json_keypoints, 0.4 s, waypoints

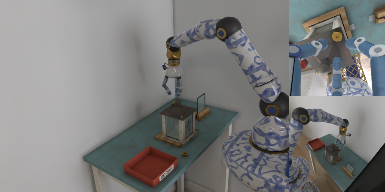R 558 -61 223, -1 1 -100, -77 -64 0, 36, tips 0 -26 146, 23 13 147, -22 14 147. Base. Camera -167 1001 773, 61 -69 -40, -77 -64 -7
{"arm": {"points": [559.0, -62.3, 342.5, 579.5, -43.0, 222.5, 536.0, -79.0, 222.5], "thumb": [0.0, -26.3, 146.5], "index": [23.0, 12.6, 147.1], "middle": [-22.4, 13.5, 146.9]}, "base": [0.0, 0.0, 0.000]}

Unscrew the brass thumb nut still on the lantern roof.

{"arm": {"points": [558.7, -62.2, 304.4, 581.8, -45.3, 184.5, 535.5, -77.5, 184.3], "thumb": [0.0, -26.7, 146.7], "index": [23.0, 12.5, 147.1], "middle": [-22.3, 13.5, 146.9]}, "base": [0.1, 0.1, 0.000]}
